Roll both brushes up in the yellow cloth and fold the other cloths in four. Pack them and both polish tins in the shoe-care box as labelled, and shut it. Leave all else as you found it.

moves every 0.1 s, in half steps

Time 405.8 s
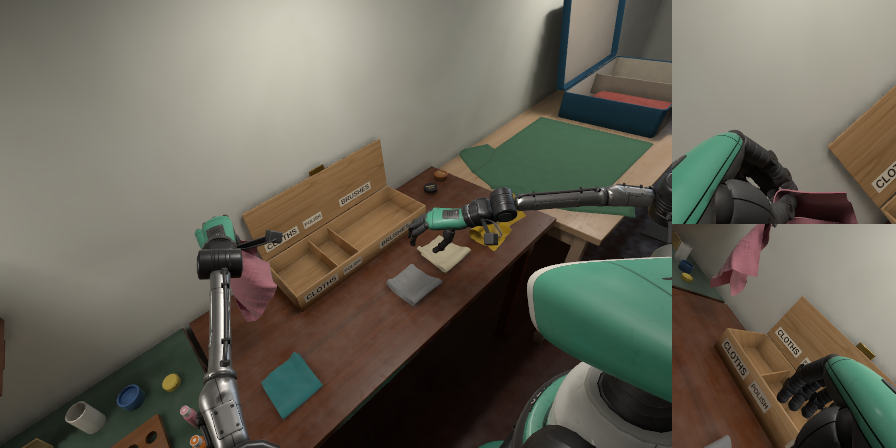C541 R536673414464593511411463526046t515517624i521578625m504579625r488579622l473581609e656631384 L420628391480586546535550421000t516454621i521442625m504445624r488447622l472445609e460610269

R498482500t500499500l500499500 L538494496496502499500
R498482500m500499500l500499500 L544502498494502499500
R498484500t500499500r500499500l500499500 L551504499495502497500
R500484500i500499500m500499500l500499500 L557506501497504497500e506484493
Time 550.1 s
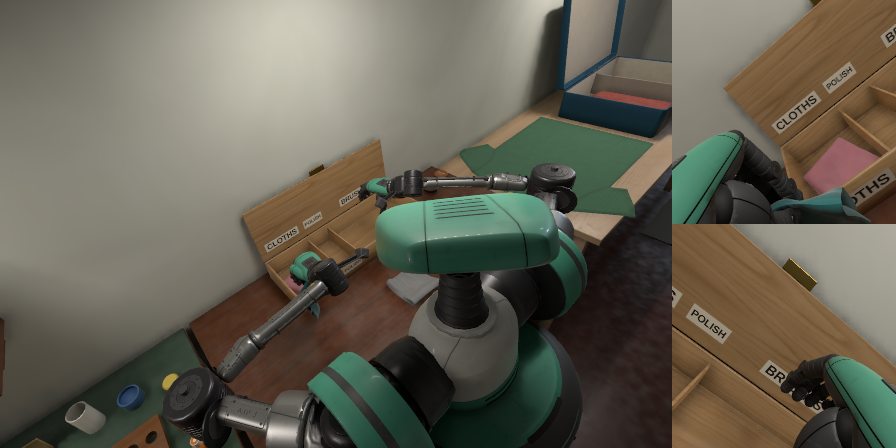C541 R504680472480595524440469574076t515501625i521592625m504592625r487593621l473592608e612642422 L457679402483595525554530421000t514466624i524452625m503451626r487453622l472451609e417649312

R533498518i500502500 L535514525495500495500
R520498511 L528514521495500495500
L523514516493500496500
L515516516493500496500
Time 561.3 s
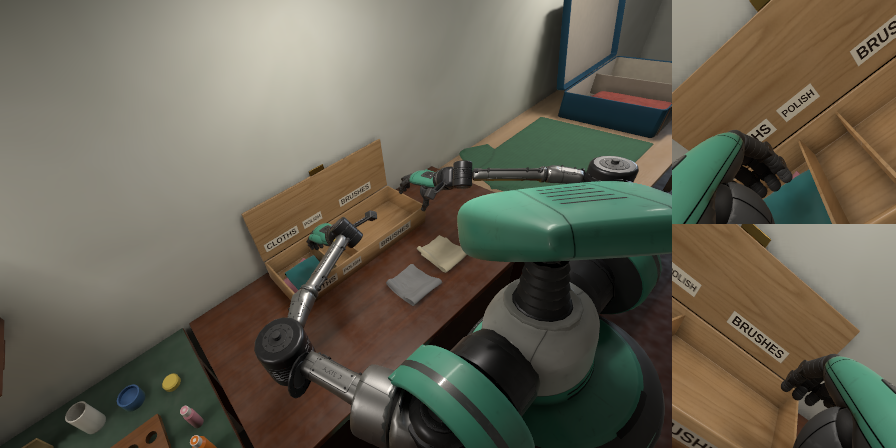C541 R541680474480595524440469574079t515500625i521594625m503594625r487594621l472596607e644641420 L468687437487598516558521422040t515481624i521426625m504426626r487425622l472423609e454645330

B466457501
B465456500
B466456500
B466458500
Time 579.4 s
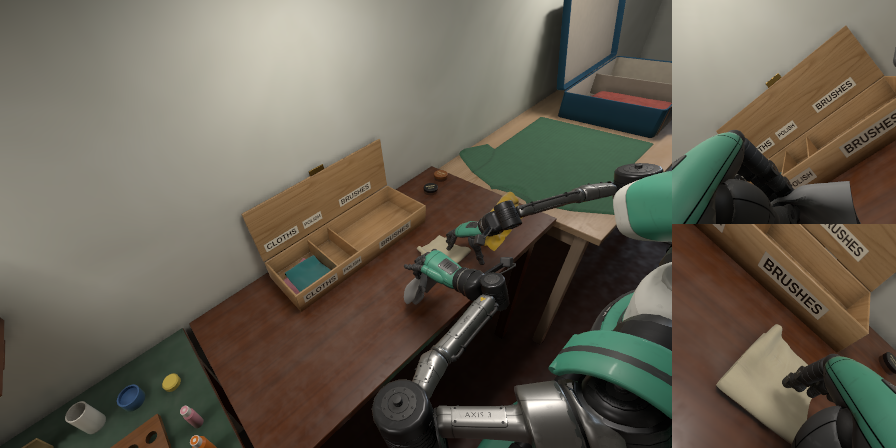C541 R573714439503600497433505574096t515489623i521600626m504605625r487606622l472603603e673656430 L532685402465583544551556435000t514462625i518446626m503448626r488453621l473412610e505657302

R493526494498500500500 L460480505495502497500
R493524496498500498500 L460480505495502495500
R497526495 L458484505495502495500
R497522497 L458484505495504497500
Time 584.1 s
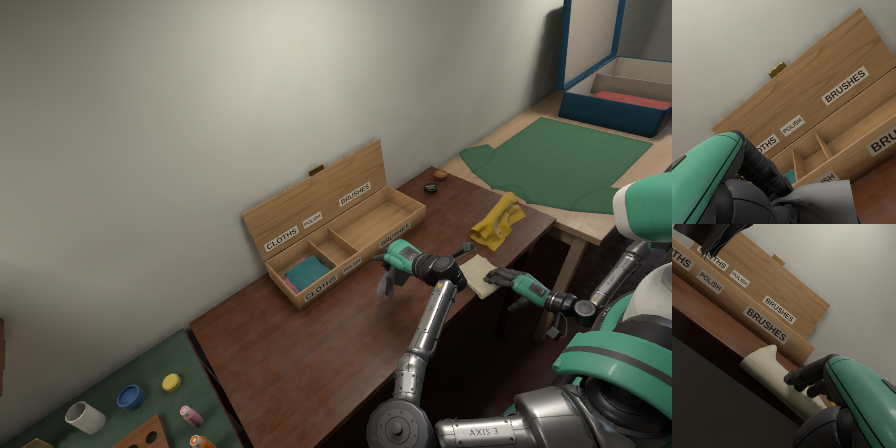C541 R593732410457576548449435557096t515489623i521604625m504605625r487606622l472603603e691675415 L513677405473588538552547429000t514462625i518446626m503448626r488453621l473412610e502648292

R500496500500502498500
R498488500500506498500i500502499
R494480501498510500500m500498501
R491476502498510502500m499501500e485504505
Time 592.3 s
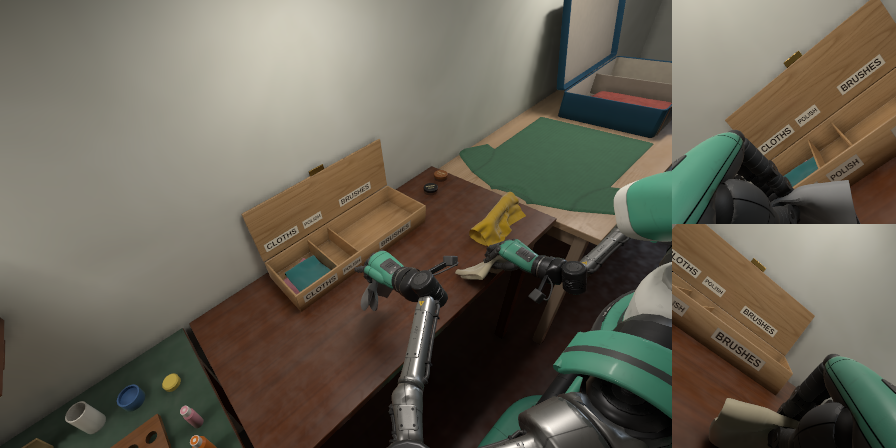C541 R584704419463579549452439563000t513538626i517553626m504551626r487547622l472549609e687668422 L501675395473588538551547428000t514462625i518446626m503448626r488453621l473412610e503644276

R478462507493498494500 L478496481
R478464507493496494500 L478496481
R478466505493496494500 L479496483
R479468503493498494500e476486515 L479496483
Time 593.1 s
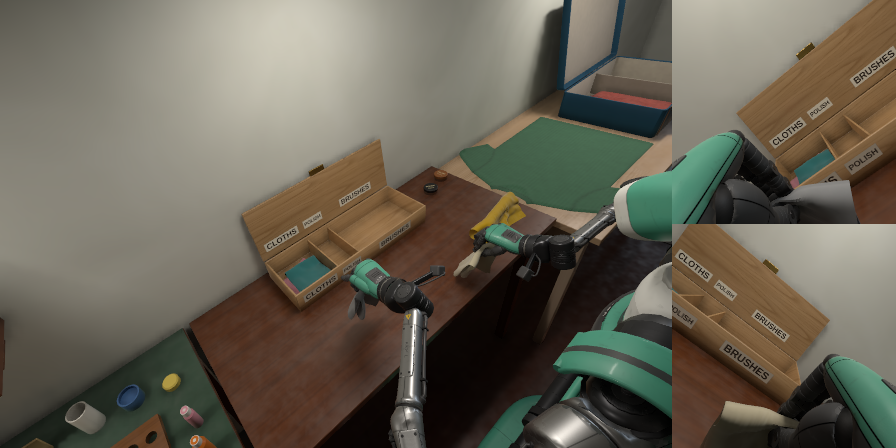C541 R575691420469587539445450567000t513538626i517553626m504551626r487547622l472549609e678664426 L492673388473588538551547428000t514462625i518446626m503448626r488453621l473412610e505641267

R468480487490498491500 L484498488
R467480484490498491500 L486498491
R465482482490498491500 L490496491
R464484479490496491500 L493498494
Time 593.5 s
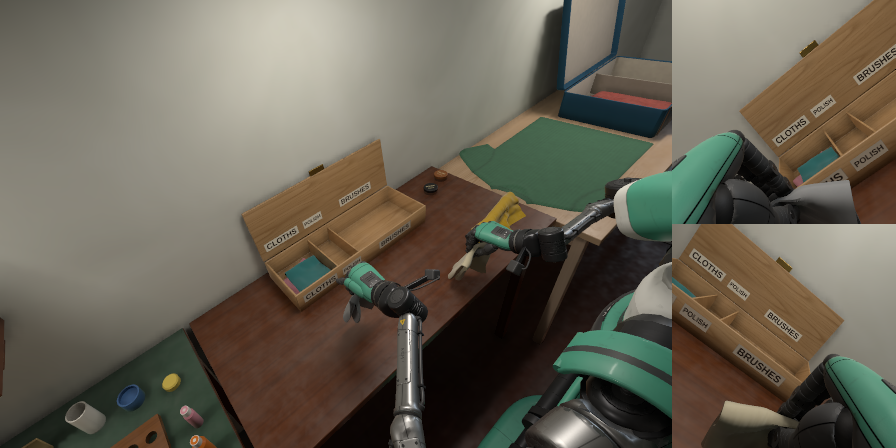C541 R567687416474591531441459570000t513538626i517553626m504551626r487547622l472549609e668665428 L489673386473588539551547428000t514462625i518446626m503448626r488453621l473412610e506641264

R464484479490496491500e443496506
R464484479490498491500
R465484482490498491500
R467486482492498492500
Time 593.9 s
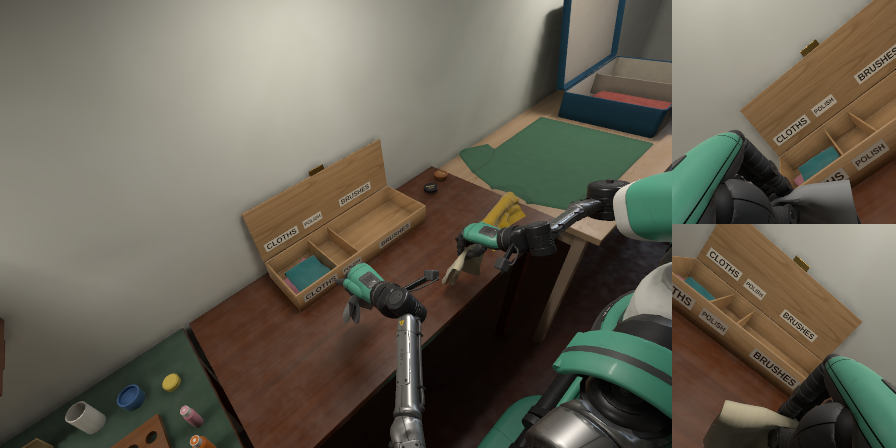C541 R560684412479595524438468571000t513538626i517553626m504551626r487547622l472549609e656664429 L488673385473588539551547428000t514462625i518446626m503448626r488453621l473412610e506641264

R471488483492498492500
R475488484493498494500
R478490487493498496500
R487496493497500497500
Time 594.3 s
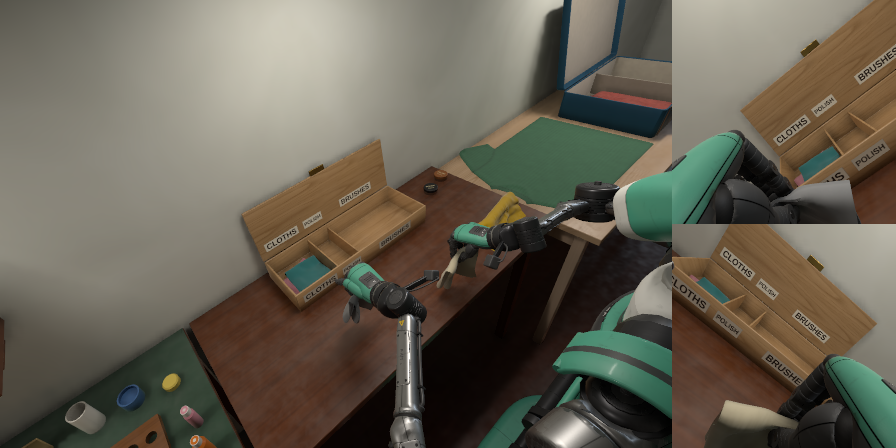C541 R555682408483597519435475572000t513538626i517553626m504551626r487547622l472549609e648664428 L488673385473588539551547428000t514462625i518446626m503448626r488453621l473412610e506641264

hold
hold
hold
B501501500
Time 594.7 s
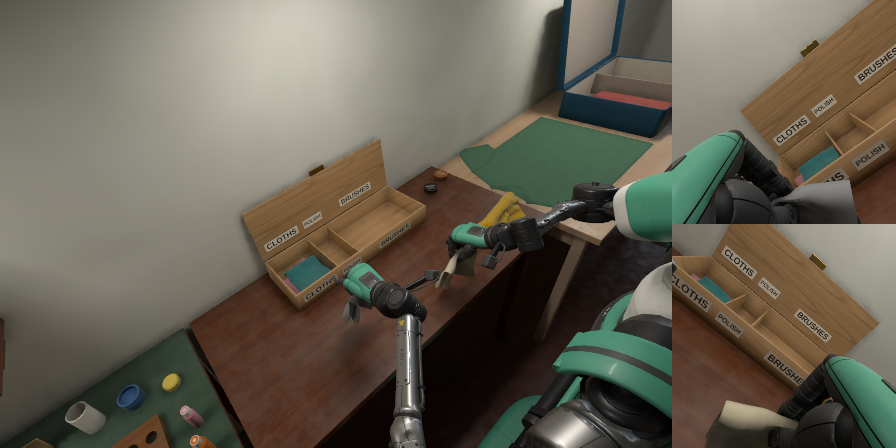C541 R554682408484597518435476572000t513538626i517553626m504551626r487547622l472549609e647664427 L488673385473588539551547428000t514462625i518446626m503448626r488453621l473412610e506641264

B504505500
B510513500
B517523500
B524532500
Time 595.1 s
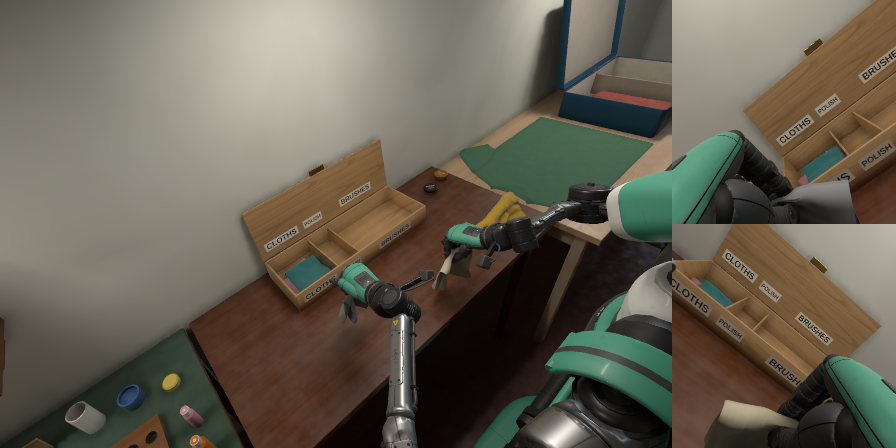C541 R550682408483597518436475572000t513538626i517553626m504551626r487547622l472549609e641664427 L484672385473588539550547428000t514462625i518446626m503448626r488453621l473412610e501641264

B529539500
B534545500
L498500500 B537549500
B540553500
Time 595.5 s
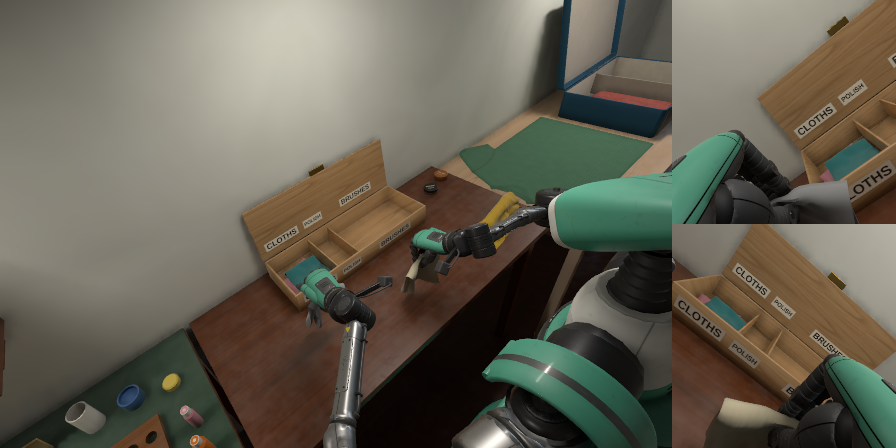C541 R527682407484597518435475572000t513538626i517553626m504551626r487547622l472549609e619664427 L461673385473588539551547428000t514462625i518446626m503448626r488453621l473412610e478641263

B541555500
B542556500
B541554500
B539552500
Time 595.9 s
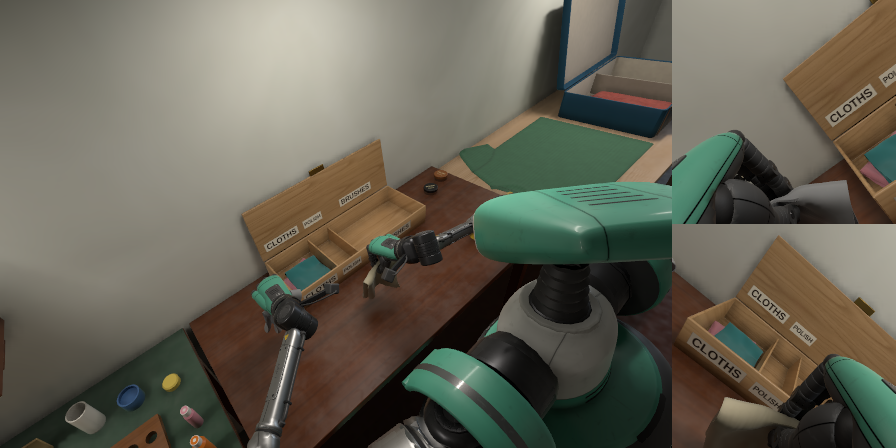C541 R498682406484597518435476572000t513538626i517553626m504551626r487547622l472549609e591664426 L432673384474588539551547428000t514462625i518446626m503448626r488453621l473412610e450641262

B536548500
B532542500
B527536501
B521528501
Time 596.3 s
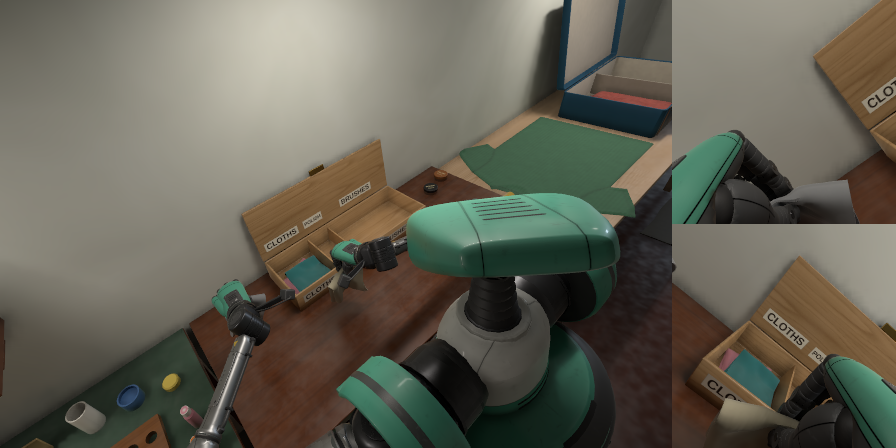C541 R475682406484597518435476572000t513538626i517553626m504551626r487547622l472549609e569664425 L409673383474588539551547428000t514462625i518446626m503448626r488453621l473412610e428641261

B515520500
B509511500
L508494500500500502500
L506496499
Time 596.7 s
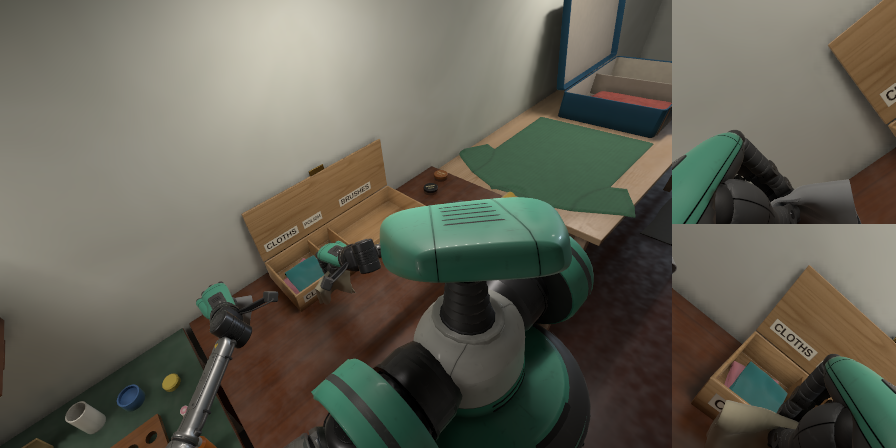C541 R468682406484597518435476572000t513538626i517553626m504551626r487547622l472549609e561664425 L402673383474588538551547428000t514462625i518446626m503448626r488453621l473412610e421641261

hold
hold
hold
hold
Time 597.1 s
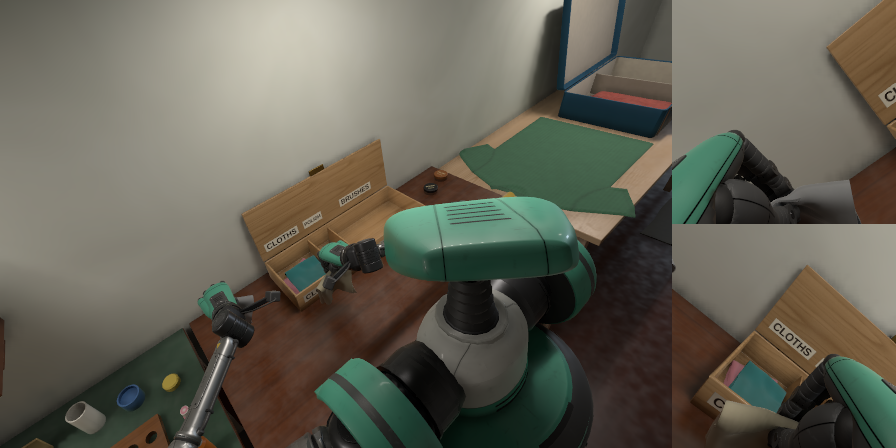C541 R469682406484597518435476572000t513538626i517553626m504551626r487547622l472549609e562664425 L403673382473588538551547428000t514462625i518446626m503448626r488453621l473412610e421641261

hold
hold
hold
hold
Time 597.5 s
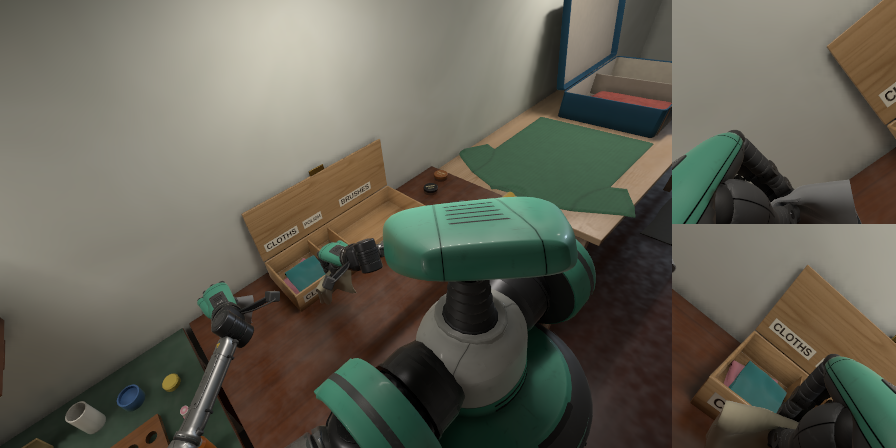C541 R469682406484597518435476572000t513538626i517553626m504551626r487547622l472549609e561664425 L403673382473588538551547428000t514462625i518446626m503448626r488453621l473412610e421641261

hold
hold
hold
hold
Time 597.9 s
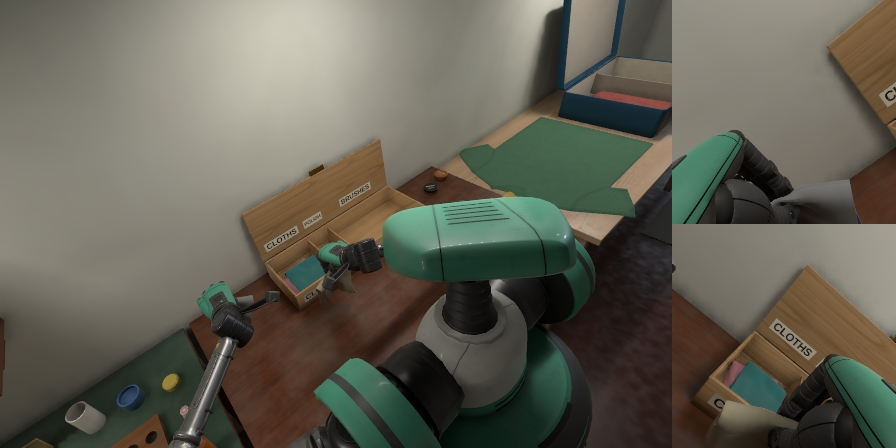C541 R469682406484597518435476572000t513538626i517553626m504551626r487547622l472549609e561664425 L403673382473588538551547428000t514462625i518446626m503448626r488453621l473412610e421641261

hold
hold
hold
R497504505
R494508509498500498500
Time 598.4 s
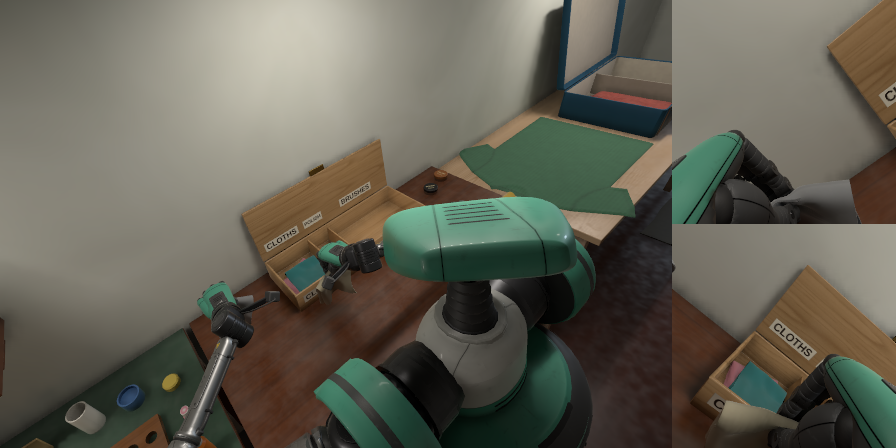C541 R468683406484597518435476572000t513538626i517553626m504551626r487547622l472549609e561664425 L403673382473588538551547428000t514462625i518446626m503448626r488453621l473412610e421641261

R491514514497500497500
R488516518495500497500
R485520521495500497500
R485520521495500497500
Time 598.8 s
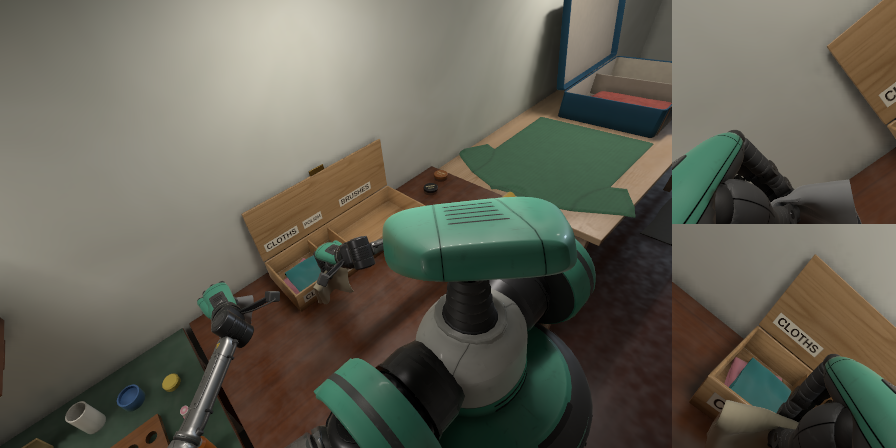C541 R466687410487598515435480573000t513538626i517553626m504551626r487547622l472549609e562665425 L403673382473588538551547428000t514462625i518446626m503448626r488453621l473412610e421641261

R483522523495500497500
R483520523495500495500
R483520523495500495500
R483518523495500495500
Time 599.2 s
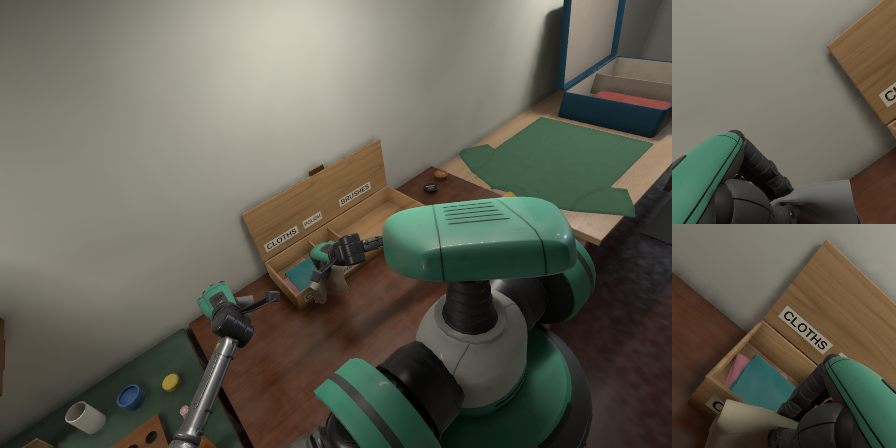C541 R462691414490599511434485574000t513538626i517553626m504551626r487547622l472549609e560666424 L403673382473588538551547428000t514462625i518446626m503448626r488453621l473412610e421641261

R483518523495500497500
R485516521495500497500
R483516521495500495500
R483516523495500495500
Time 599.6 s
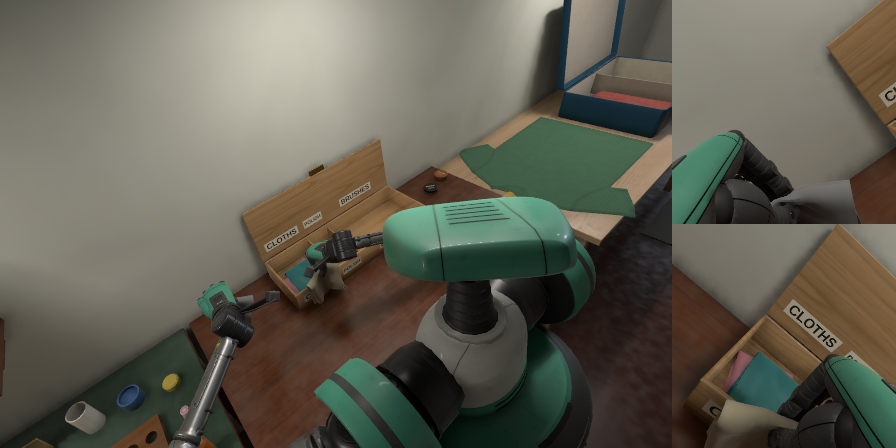C541 R459695419494600507434491574000t513538626i517553626m504551626r487547622l472549609e559666423 L403673382473588538551547428000t514462625i518446626m503448626r488453621l473412610e421641261

R483516523493500494500
R483516521493500494500e488492499
R483514521493500494500
R483512521495500495500
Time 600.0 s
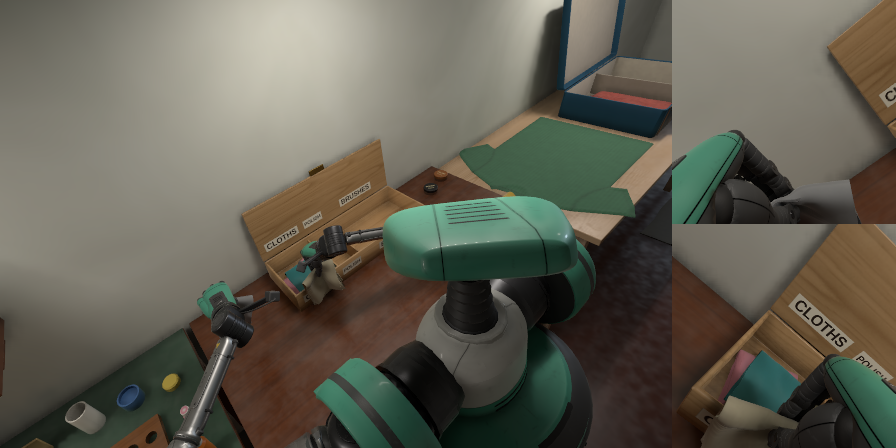C541 R455698423498600502433497574000t513538626i517553626m504551626r487547622l472549609e556665423 L403673382473588538551547428000t514462625i518446626m503448626r488453621l473412610e421641261

R485512521493500494500
R483512521493500494500
R483512523493500494500
R483510521495500497500
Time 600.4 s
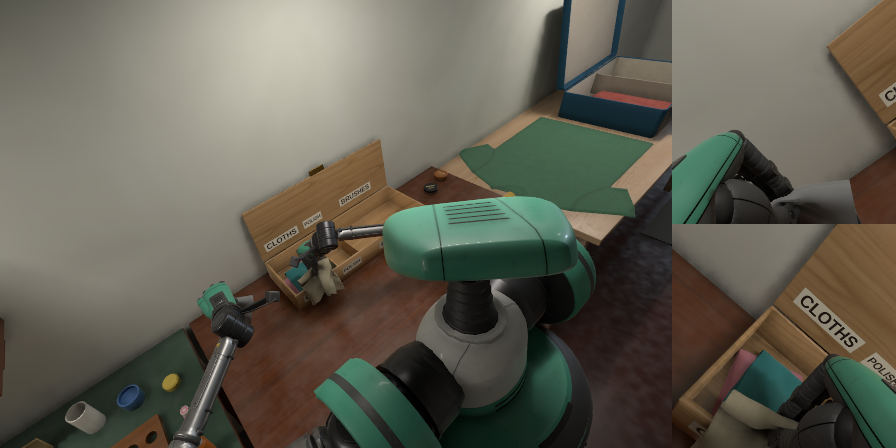C541 R452701427503600497433504574000t513538626i517553626m504551626r487547622l472549609e552665422 L403673382473588538551547428000t514462625i518446626m503448626r488453621l473412610e421641261

R483510523495500497500
R485510521495500495500
R485510519495500495500
R488508518495500495500
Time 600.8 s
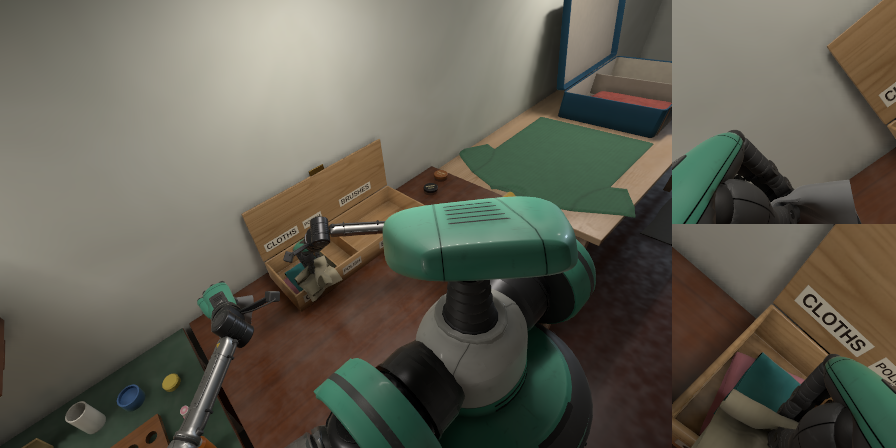C541 R449703431506600493433509574000t513538626i517553626m504551626r487547622l472549609e548664421 L403673382473588538551547428000t514462625i518446626m503448626r488453621l473412610e421641261

R489508514495500497500
R491504512497500497500
R495502505
hold
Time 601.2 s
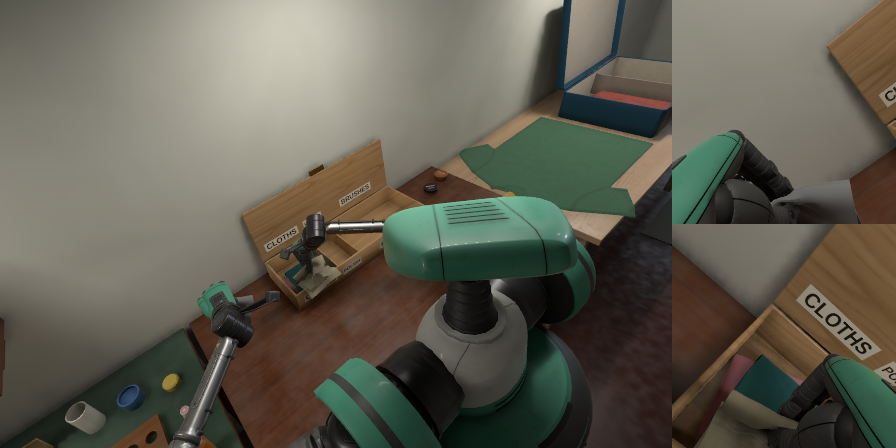C541 R447704433508599491434512574000t513538626i517553626m504551626r487547622l472549609e545663420 L403673382473588538551547428000t514462625i518446626m503448626r488453621l473412610e421641261

R500500500
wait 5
R498502502498500498500
R495504505497498497500
R492506508497496497500
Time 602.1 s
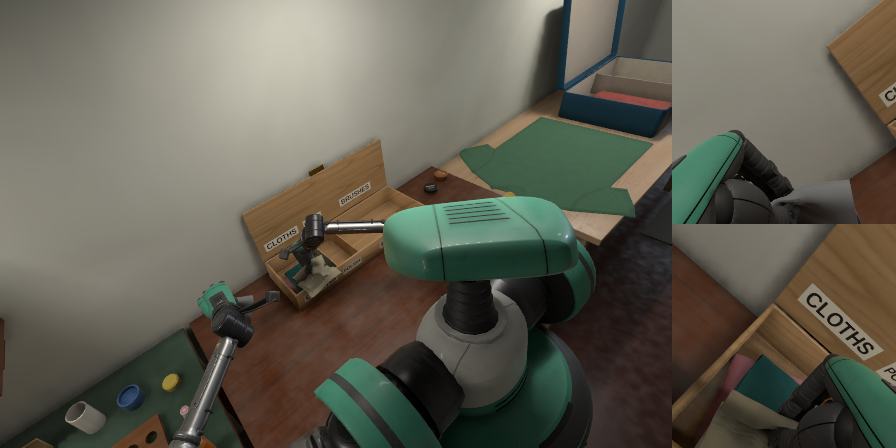C541 R447704433509599491434513574000t513538626i517553626m504551626r487547622l472549609e544663419 L403673382473588538551547428000t514462625i518446626m503448626r488453621l473412610e421641261

R490506510497494497500
R488508509497494497500
R487508511495494497500
R487510513495494495500
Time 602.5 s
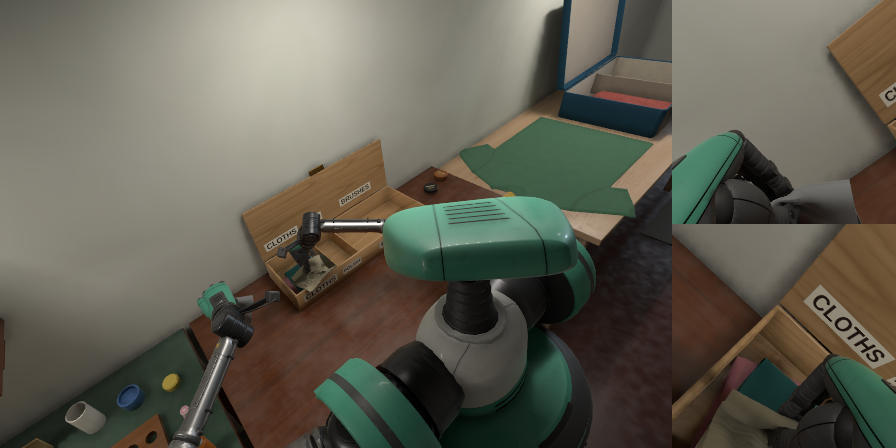C541 R445706435512599488431517570000t513538626i517553626m504551626r487547622l472549609e541662418 L403673382473588538551547428000t514462625i518446626m503448626r488453621l473412610e421641261

R487508511497494495500
R489508512498496498500
R490508510498496500500
R491508510498496500500
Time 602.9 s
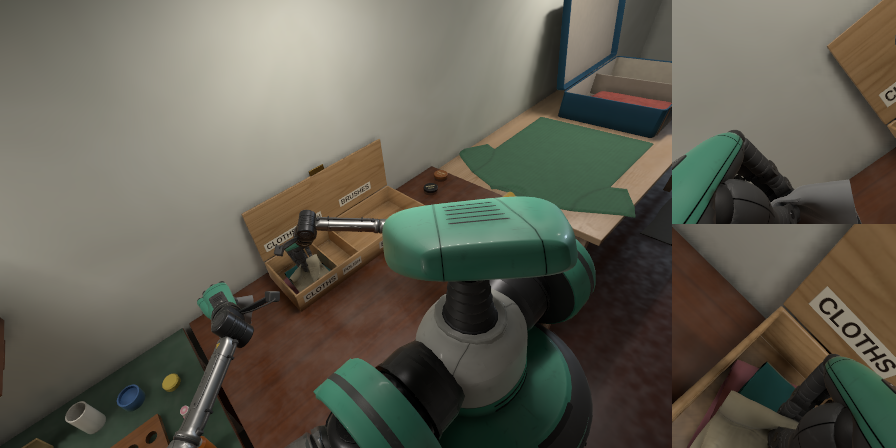C541 R442708438515598486429520567000t513538626i517553626m504551626r487547622l472549609e537661416 L403673382473588538551547428000t514462625i518446626m503448626r488453621l473412610e421641261

R492508508500496498500
R491508510500496498500
R490508508500496500500
R492508508500496500500
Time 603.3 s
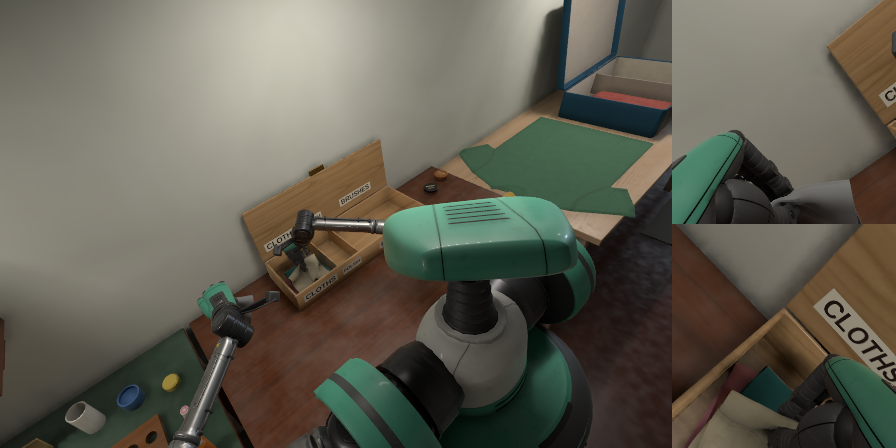C541 R441710439516598486427521565000t513538626i517553626m504551626r487547622l472549609e534660414 L403673382473588538551547428000t514462625i518446626m503448626r488453621l473412610e421641261

R494508509500496500500
R492506508
R492506506500496500500
R492506506
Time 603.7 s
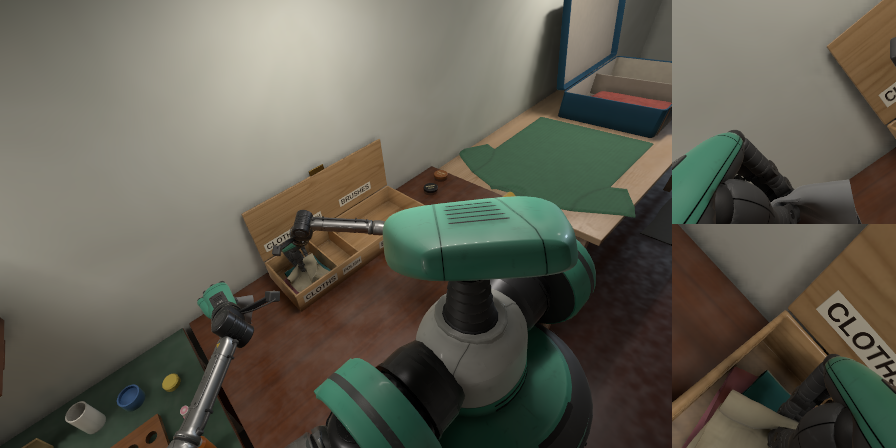C541 R439712441516598486426522563000t513538626i517553626m504551626r487547622l472549609e532659413 L403673383473588538551547428000t514462625i518446626m503448626r488453621l473412610e421641261

R494506507500498500500
R495504505498498500500
R497504503
R498502502500498500500
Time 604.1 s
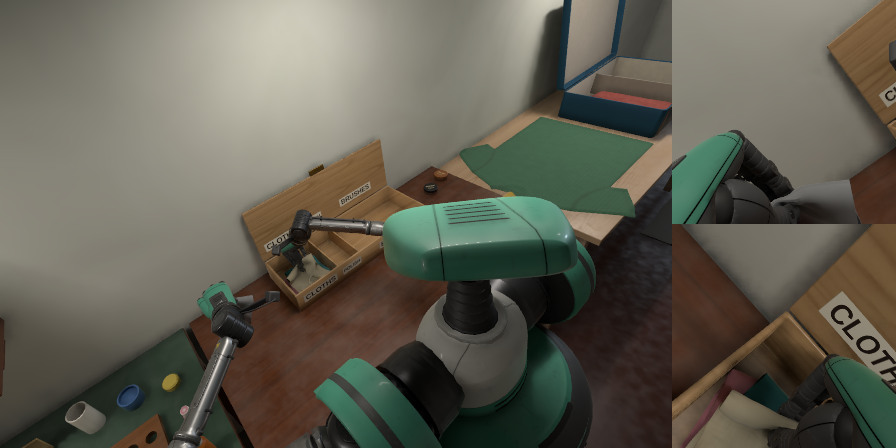C541 R438713442517597485425523562000t513538626i517553626m504551626r487547622l472549609e530659412 L403673382473588538551547428000t514462625i518446626m503448626r488453621l473412610e421641261

hold
hold
hold
R502500502502502502500t504527489i503484494m500493496
R502500502505502505500t503520493i503488496m500496497r500502500l500502500
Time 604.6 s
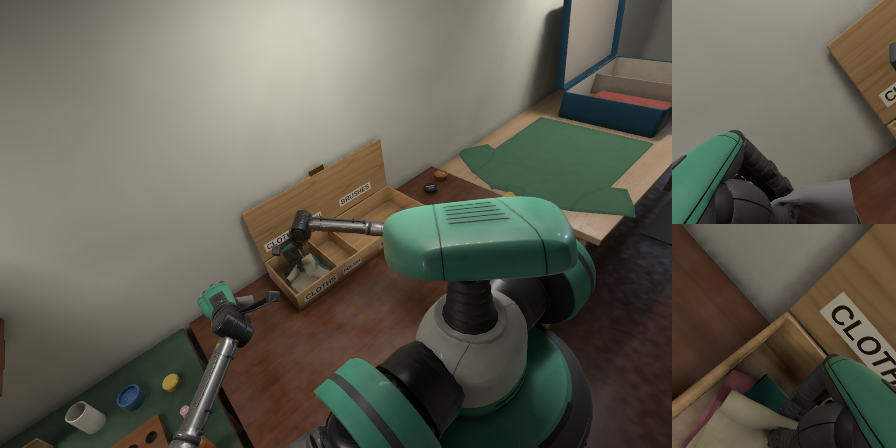C541 R437713442517598486424522561000t514538626i517553626m504551626r487547622l472549609e530659412 L403673382473588538551547428000t514462625i518446626m503448626r488453621l473412610e421641261

R501500504506504508500t502505497i502499499m500503499r500509500l500508500
R503498507508506510500t501503498i501500499m500502499r500507500l501505500
R503498507510506510500t501498499i501508500m500507500r500509500l500508500
R503500507512506511500t501502499i502508500m500503500r500503500l500503500
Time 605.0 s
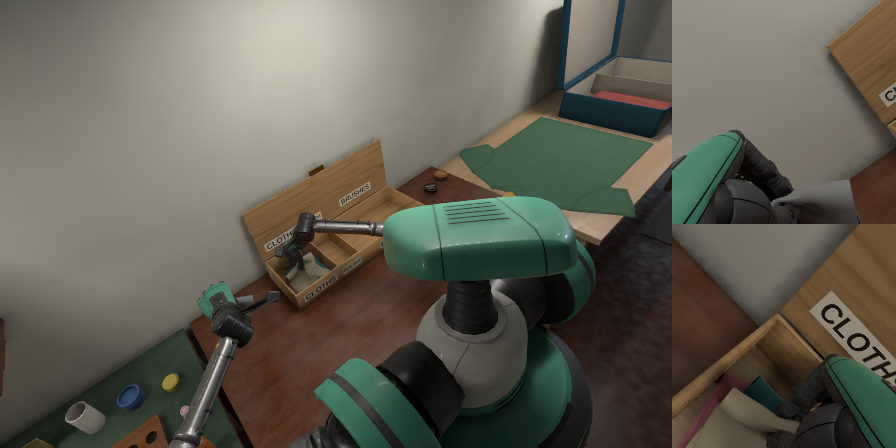C541 R437713444510599491425513565002t515536625i521553626m504555625r487555622l473555609e534661414 L403673382473588538551547428000t514462625i518446626m503448626r488453621l473412610e421641261

R501500506510506510500t501496499i501511497m500507500r500507500l500506500e524508514
R501500506509506512500t500499500i500503499m500501500r500502500l500503500
R502500509509504512500t500495500i499504500m500505500r500506500l500507500
R504498509511504513500t500496500
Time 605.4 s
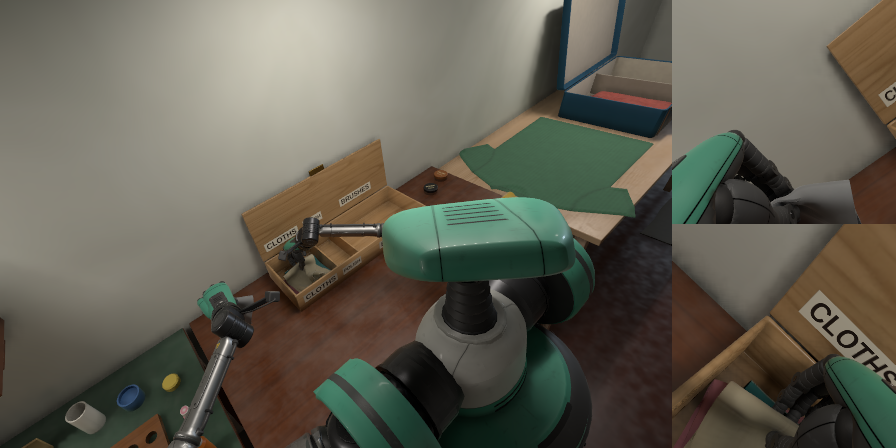C541 R437713445503600497427504569010t515535624i521561625m504559625r487559622l472560609e539664416 L403673382473588538551547428000t514462625i518446626m503448626r488453621l473412610e421641261

R508498512512506511500
R508500512512506511500t500498500i500501500l500502500
R507500516513504513500r500501500
R507500516511504513500
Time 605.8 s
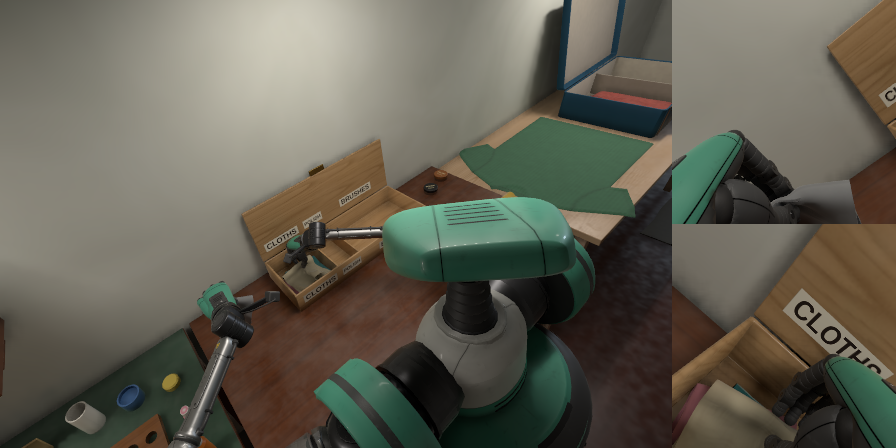C541 R438713448494600506430492571017t515531624i521563625m504563625r487563622l472565609e544666418 L403673382473588538551547428000t514462625i518446626m503448626r488453621l473412610e421641261

R509500516510504510500
R507498514510504509500
R506500510509502506500
R505500505505502505500
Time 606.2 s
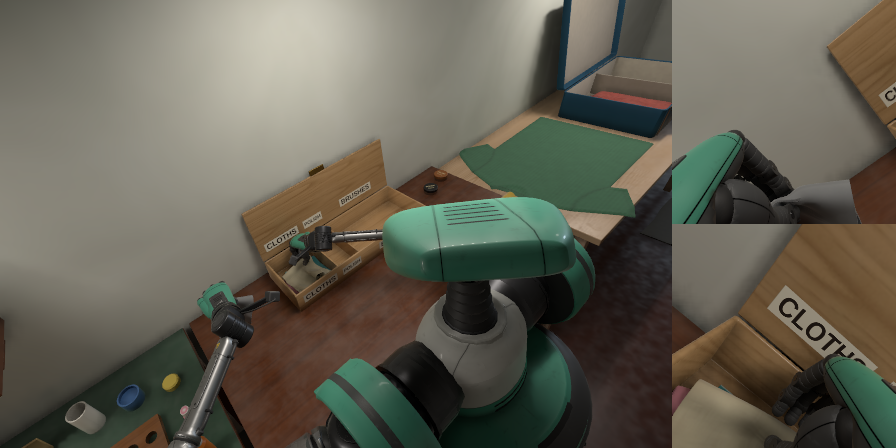C541 R439713452487598514433480571017t515531624i521563625m504563625r487564622l472565609e547668419 L403673382473588538551547428000t514462625i518446626m503448626r488453621l473412610e421641261

R505496503
R505490503
R503480503
R502472500
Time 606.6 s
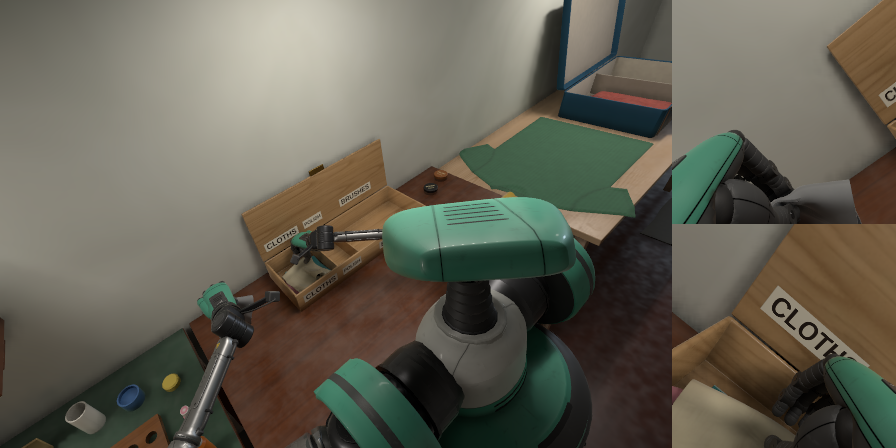C541 R440712452486598515434479572017t515531624i521563625m504563625r487564622l472565609e549668420 L403673382473588538551547428000t514462625i518446626m503448626r488453621l473412610e421641261

R502466498
R502466498e502482509
R504466499
R506466499t500499500i500501500m500501500r500501500l500501500
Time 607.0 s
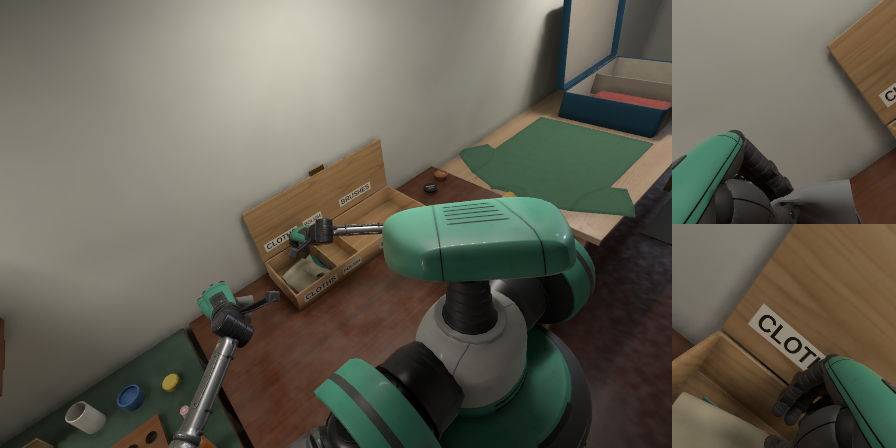C541 R441705452486598515433479572017t515531624i521563625m504563625r487564622l472565609e549665421 L403673382473588538551547428000t514462625i518446626m503448626r488453621l473412610e421641261

R509470496
R514470493498500498500t500497500i500503500m500503500r500503500l500503500
R521468488497500497500
R526466485495500495500t500497500i500503500m500503500l500503500
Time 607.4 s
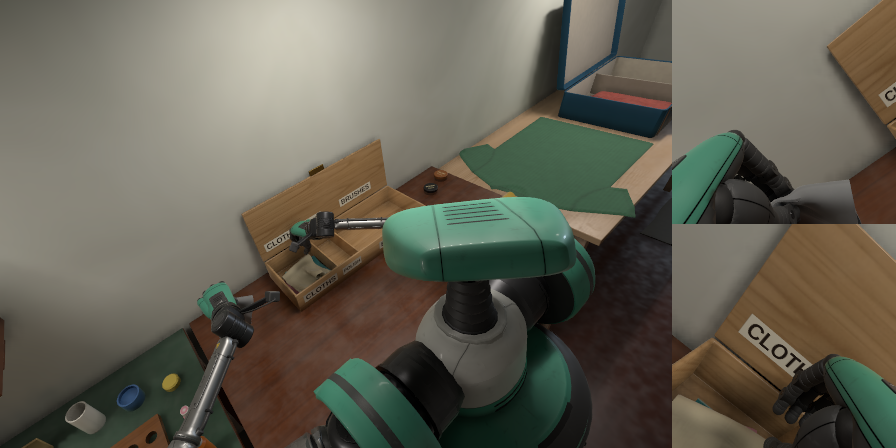C541 R443699451487598514433480572022t515528624i521565625m504565625r487566622l472568609e552663423 L403673382473588538551547428000t514462625i518446626m503448626r488453621l473412610e421641261

R528468484495500495500t500497500i500503500m500503500r500502500l500503500
R529472482495500495500m500503500r500502500
R526476485t500497500i500502500r500503500l500502500
R519480488497500497500t500498500
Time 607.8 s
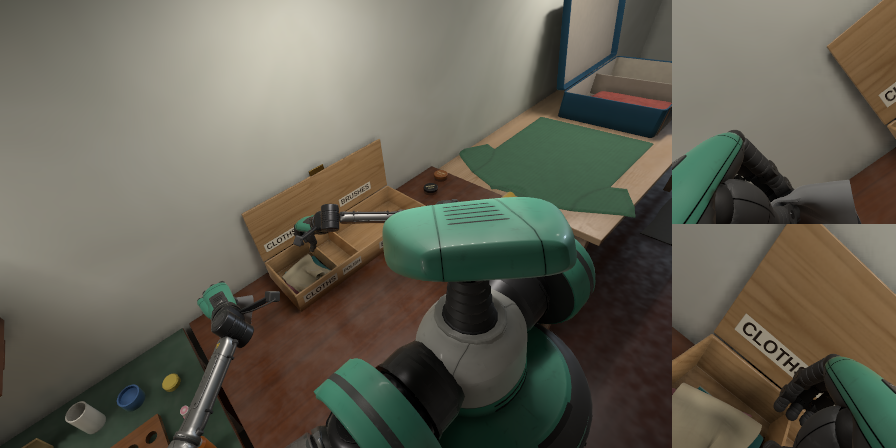C541 R449693448490599512433484572028t515526624i521568625m504568625r487569622l472571609e555661425 L403673382473588538551547428000t514462625i518446626m503448626r488453621l473412610e421641261

Rm500501500
hold
R500500498
hold
hold
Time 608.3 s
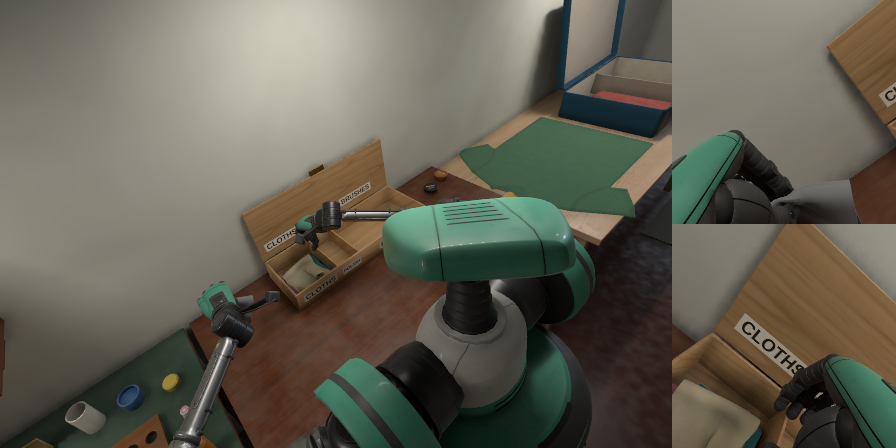C541 R450691447490599511433486573030t515524624i521569625m504569625r487570622l472571609e556661425 L403673382473588538551547428000t514462625i518446626m503448626r488453621l473412610e421641261

R495504495500496500500i500501500m500501500l501501500
R488510489502490502500t500498500i500502500m500502500r500502500l501502500
R484516482503486503500l500502500
R480518479505484505500t500497500i500502500m500502500r500502500l500503500e502506498
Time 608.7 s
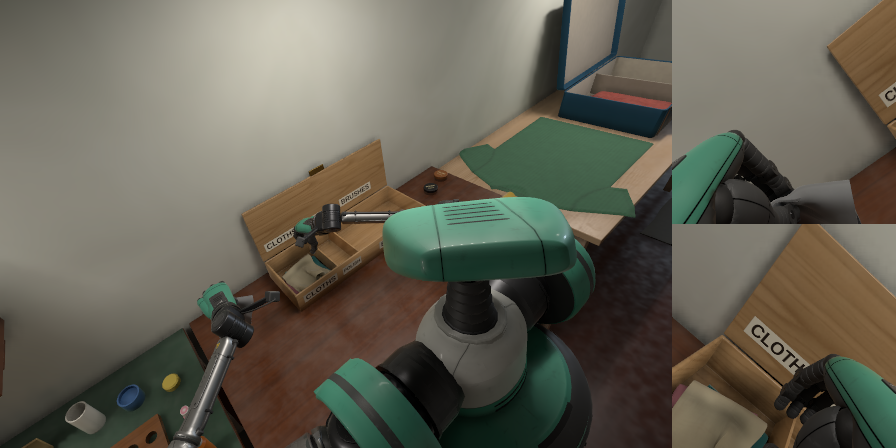C541 R449693445489599511430485570032t515524624i521570625m504571625r487571622l473572609e556662424 L403673382473588538551547428000t514462625i518446626m503448626r488453621l473412610e421641261

R477520476505482505500
R477520476505480507500t500498500i500502500m500502500r500502500l500502500
R477524474505480507500
R479524477505480507500t500498500i500502500m500502500r500502500l500502500
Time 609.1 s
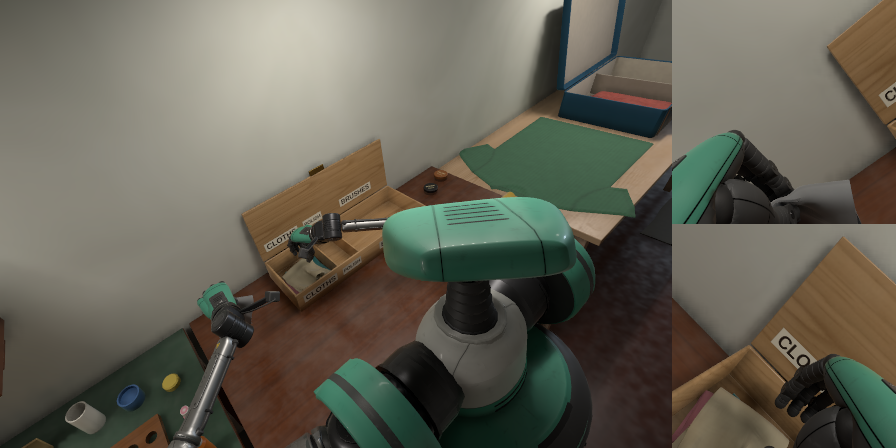C541 R443698440483598512421479558037t515521624i521573625m504573625r487573622l472575609e556664424 L403673382473588538551547428000t514462625i518446626m503448626r488453621l473412610e421641261

R479526477505482505500
R482524481505482507500
R487526485505484507500
R494526490503486505500
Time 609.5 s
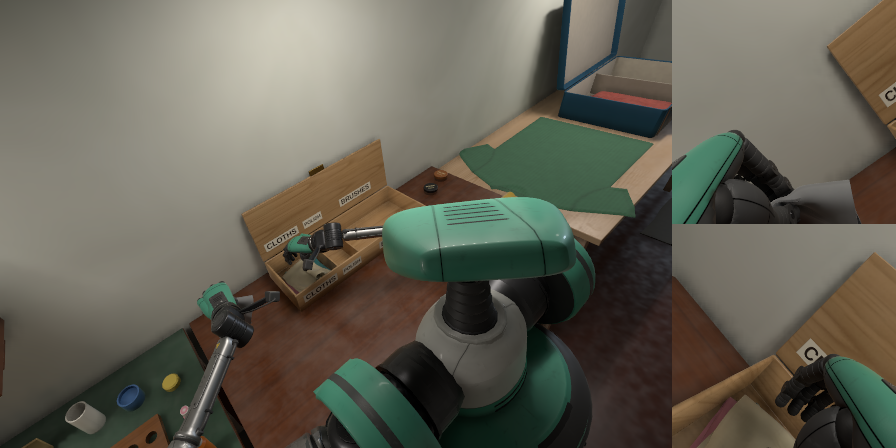C541 R439703436477596513416474547039t515520624i521574625m504574625r487574622l473577609e556667422 L403673382473588538551547428000t514462625i518446626m503448626r488453621l473412610e421641261

R497526493501490504500
R501528494501490504500
R503530497501492504500
R502528498503492505500
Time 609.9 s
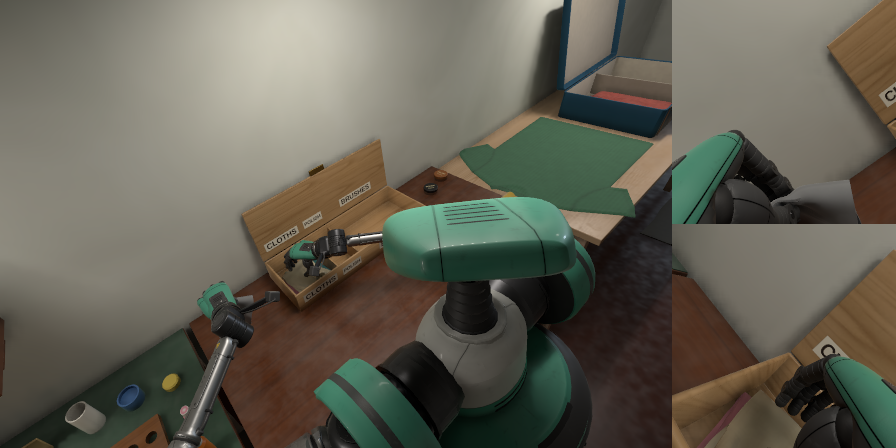C541 R439709435473596512413471540039t515520624i521574625m504574625r487574622l473577609e558670422 L403673382473588538551547428000t514462625i518446626m503448626r488453621l473412610e421641261

R500524498
R500518498502496502500
R502510498
R507504504
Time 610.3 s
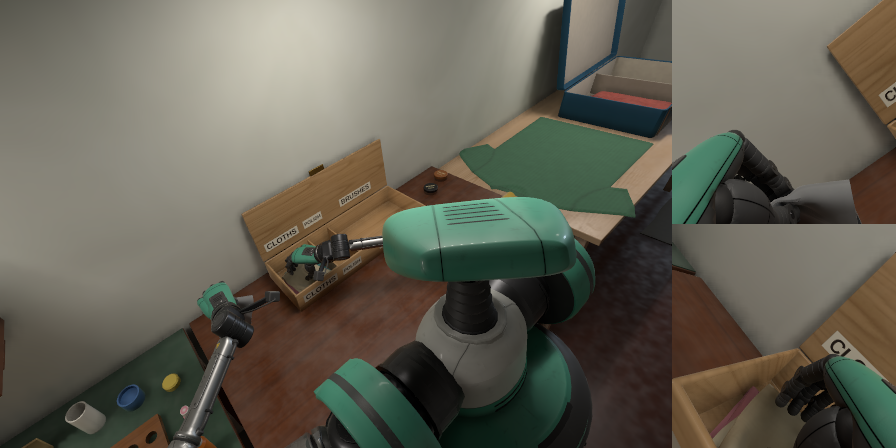C541 R439713434471595512413469537039t515520624i521574625m504574625r487574622l473577609e560671421 L403673382473588538551547428000t514462625i518446626m503448626r488453621l473412610e421641261

R511500507e509492506
R514500511
R517500514
R519500515
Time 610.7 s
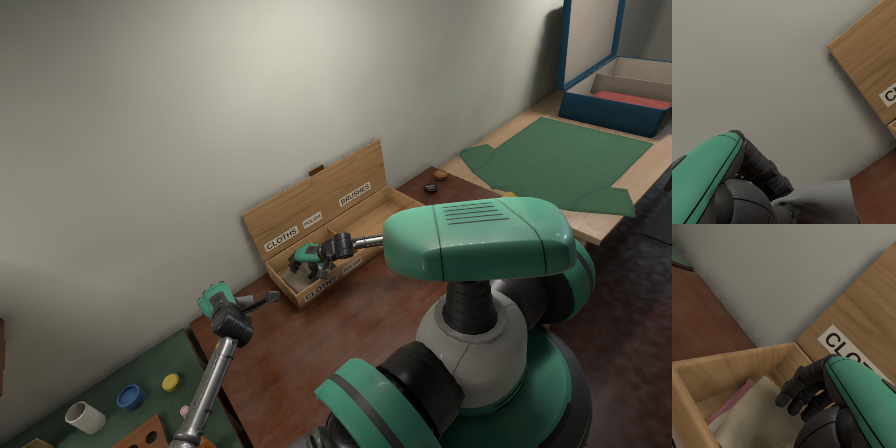C541 R442713436471595512413469537039t515520624i521574625m504574625r487574622l473577609e562670422 L403673382473588538551547428000t514462625i518446626m503448626r488453621l473412610e421641261

R521500517
R523500517
R523500517
R523500517
